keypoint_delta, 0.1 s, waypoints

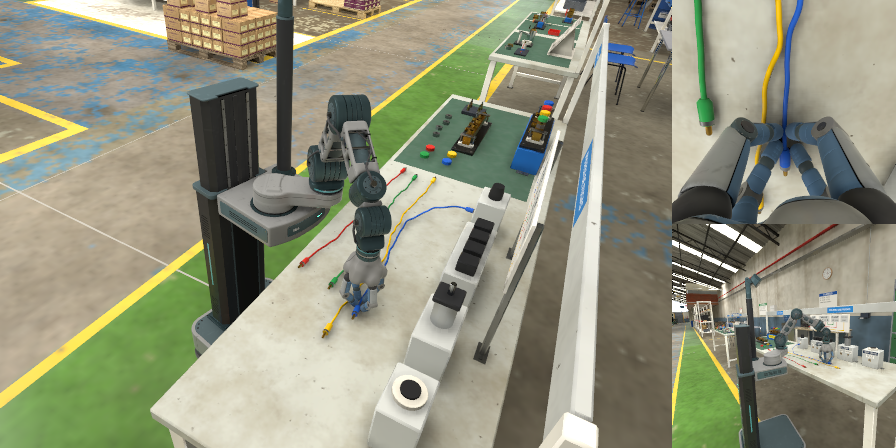R 134 848 802, 1 100 0, 38 -1 -92, 21, tips 0 -15 158, 16 0 158, 0 25 158, -15 0 158. Base. Camera 866, 5 60 80, 100 -8 0

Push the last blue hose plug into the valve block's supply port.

R500504500501500494499500503t500504500i494500500m500500500r505500500 B500500500
